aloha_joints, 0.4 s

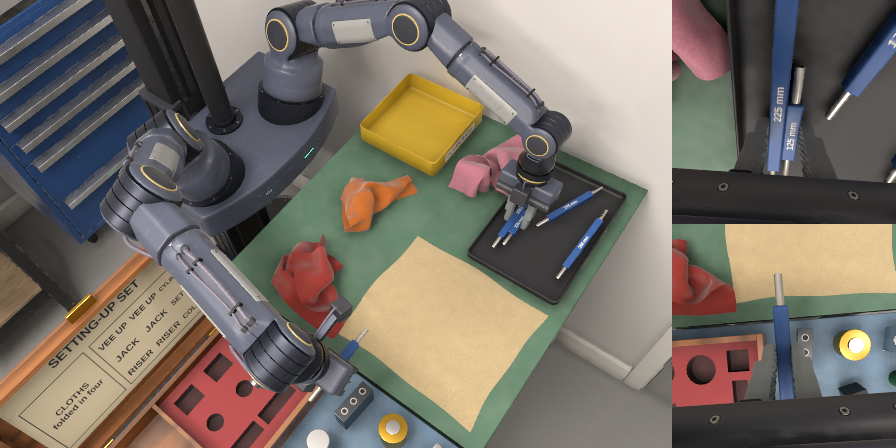R joints 22 47 17 46 -10 89 -100, 599 -335 171, -1 38 -93, 100 0 -1, 13. L joints -5 66 -11 46 0 68 91, 660 163 24, 0 -17 -98, 100 0 -1, 27. Torso joints 525. Camera 889 -548 1091, -41 38 -83, 78 62 -10
[-0.079, 1.157, -0.185, 0.807, -0.006, 1.186, 1.580, 0.25, 0.391, 0.823, 0.294, 0.803, -0.180, 1.546, -1.753, 0.12, 0.525]

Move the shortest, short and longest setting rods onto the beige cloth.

[-0.126, 1.103, -0.190, 0.820, -0.007, 1.234, 1.613, 0.16, 0.392, 0.823, 0.294, 0.803, -0.180, 1.546, -1.754, 0.00, 0.525]
